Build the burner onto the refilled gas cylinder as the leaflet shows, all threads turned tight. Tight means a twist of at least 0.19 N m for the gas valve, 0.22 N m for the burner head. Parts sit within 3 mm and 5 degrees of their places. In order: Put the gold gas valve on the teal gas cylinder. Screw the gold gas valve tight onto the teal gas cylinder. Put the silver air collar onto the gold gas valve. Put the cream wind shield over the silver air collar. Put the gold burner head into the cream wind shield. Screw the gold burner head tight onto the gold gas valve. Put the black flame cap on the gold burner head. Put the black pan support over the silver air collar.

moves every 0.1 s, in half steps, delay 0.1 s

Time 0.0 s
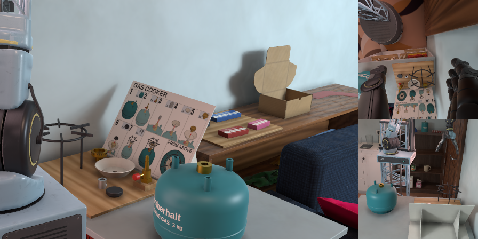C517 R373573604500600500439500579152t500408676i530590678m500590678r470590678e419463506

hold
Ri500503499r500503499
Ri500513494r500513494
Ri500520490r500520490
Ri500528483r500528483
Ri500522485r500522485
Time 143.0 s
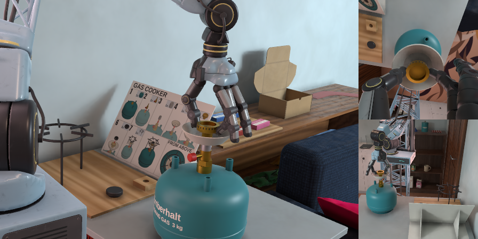C517 R524599562500600500581500441051t500460676i530596676m500534678r470594676e421482538

R502498499501600502500e473552553
R502498499501598502500
R500498500500598500500
R500498500500596500500e477556547
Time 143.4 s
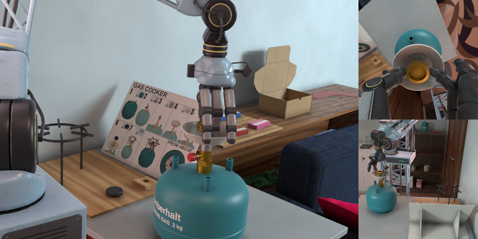C517 R524599562500600500513500401051t500460676i530596676m500535678r470594676e415492549

R500498500500596500500
R500498500500596500500
R500496500501596502500e489556540
R501496502501592502500
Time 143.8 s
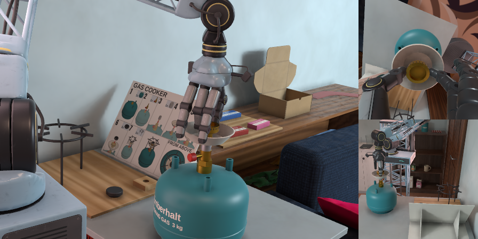C517 R523599562500600500446500416051t500461676i530596676m500535678r470594676e411504558

R501498502500590500500
R502498499502582499500e493548529
R501498502502572499500
R503498500501560502500
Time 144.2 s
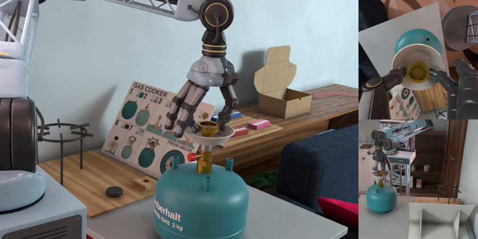C517 R523599562500600500407500463052t500461676i530596676m500536678r470594676e409515565

R502498499501548502500
R502498499500540500500
R500500500500532500500e496526514
R501500502500522500500
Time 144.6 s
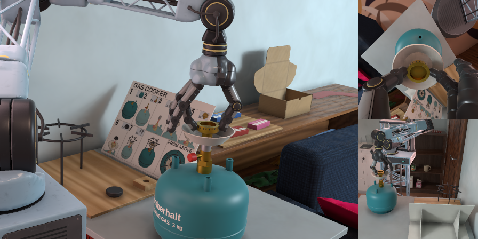C517 R523599562500600500400500495050t500462675i530596676m500535678r470594676e409520568

hold
hold
Rt500511498i500499500m500479495
Rt500504499i500499500m500492498
Rt500499500i500501500m500500501
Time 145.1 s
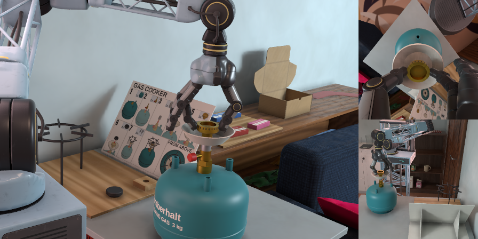C517 R524599562499600500400499501051t500462675i530595676m500536678r470594676e409522569

R500500500i500501500m500501500
Rt500499500
R499500498500502500500t500499500m500500499
Rt500497500i500502499m500502500r500502499
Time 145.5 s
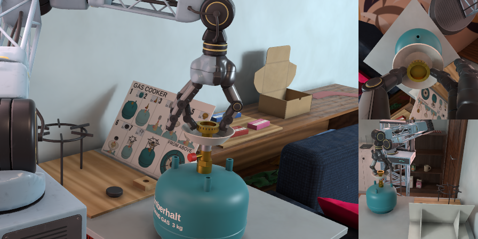C517 R524599562500600500400500502055t500460675i530596676m500538678r470594676e409522569

Rt500493500i500509495m500506500r500510495
Rt500491500i500516491m500508500r500516491
Rt500494501i500520487m500506500r500521488
Ri500518487r500516490
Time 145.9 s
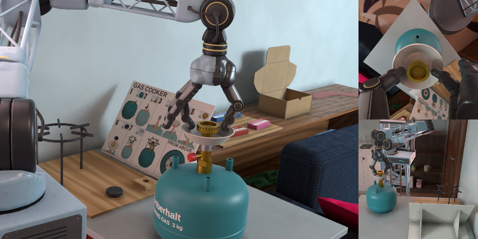C517 R523599562499600500400499502067t500454675i530607670m500544678r470606670e409522569

Rt500499500r500511493
Ri500508494r500509493
hold
R502494499i500503498
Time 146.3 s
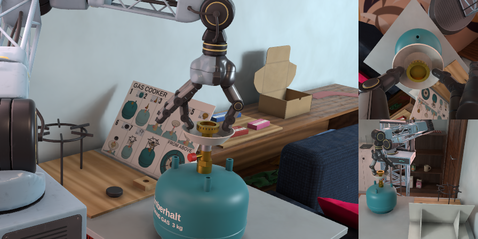C517 R523599562499600500400499502070t500452676i530623659m500546678r470622660e409522569

R500466500500494500500r500502498e496490495
R495436504500486500500e490474485
R478430518500474500500i500501499e474462475
R458448534500460500500e457462470
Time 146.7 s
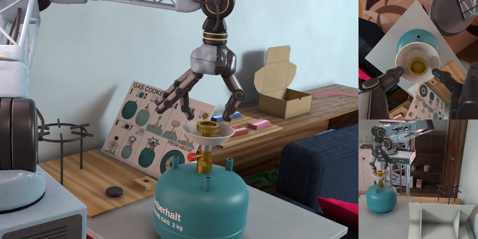C517 R523590563500600500400500495070t500452676i530623659m500546678r470624657e408520568

R436486555500442500500e438472471
R419522569500426500500e426482473
R413552574500414500500e425488471
R415564573500406500500e435486471
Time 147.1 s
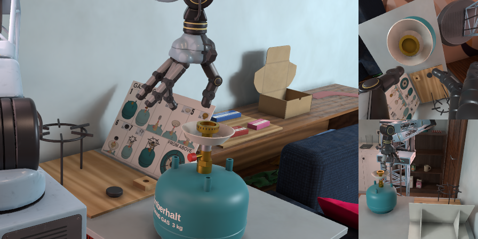C517 R511588572500600500409500459070t500452676i530623658m500546678r470625657e396514562

R419570569500400500500e447484471
R421572567500396500500e456484471
R422574566500394500500e464486475
R424572565502396499500e472486479
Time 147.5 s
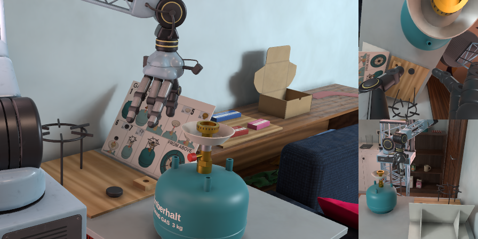C517 R492604589500600499467499406070t500452676i530623658m500546678r470625657e385511556

R427574562502396499500e479488484
R427578560500394500500e487494490
R430586560500396500500e495500497
R433592557503398500500e500508503
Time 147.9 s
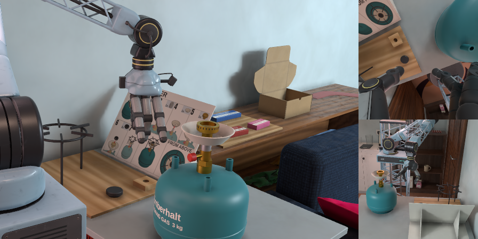C517 R476620601500600499542499409070t500452676i530623658m500546678r470625657e380509553

R441600551503402500500e505516512
R446606544502406499500e509524521
R456612538500414500500e516530529
R466616528501424502500e519538533
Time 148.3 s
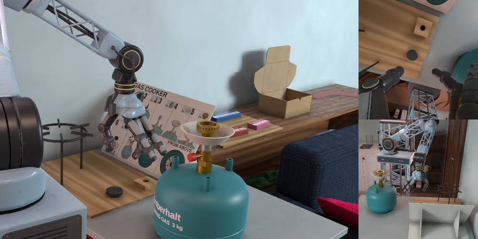C517 R464642612500600499591500458070t500452676i530623658m500546678r470625657e381513556

R483602517503442500500e521538532
R491582508503460500500
R498546501502480499500
hold
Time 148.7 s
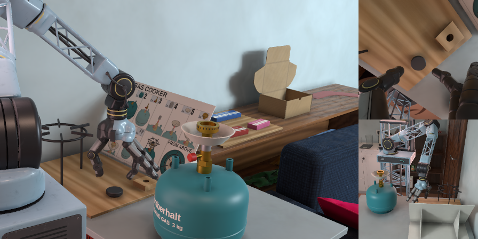C517 R460661615500600499600500496070t500452676i530623658m500546678r470625657e385521562

hold
R503498497
hold
hold
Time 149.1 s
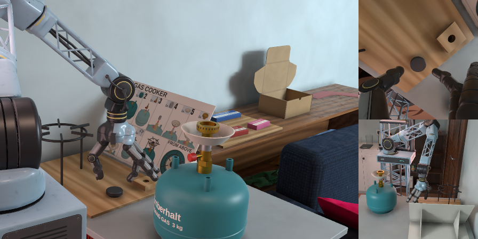C517 R460662615500600500600500496070t500452676i530623658m500546678r470625657e385521563

hold
hold
R502500499
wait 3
R502516499
R502534499
